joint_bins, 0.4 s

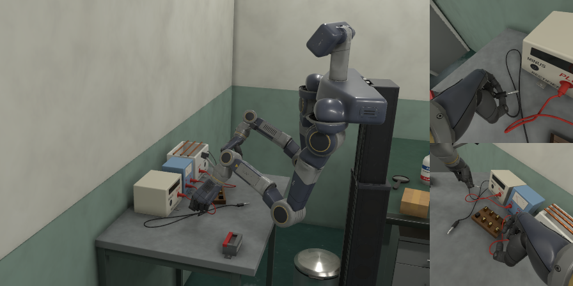R joints 80 26 -52 100 61 -97 -29, 402 -293 105, -15 30 -94, 90 44 0, 13, tips 17 27 106, 17 66 107, 6 43 74, -10 40 66, -21 39 59. L joints -24 23 -15 85 -23 -91 98, 506 5 46, 19 -32 -93, -58 -80 16, 3, tips 18 -33 107, 18 -58 108, 6 -45 63, -10 -43 57, -22 -42 51. Torso joints 627. Base. Camera 269 1621 874, 10 -94 -32, -99 -12 2

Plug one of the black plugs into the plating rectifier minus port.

111 145 124 108 152 112 91 33 128 128 128 128 128 128 128 128 128 128 128 128 128 128 128 111 163 138 74 124 114 187 0 128 128 128 128 128 128 128 128 128 128 128 128 128 128 128 128 128 128 128
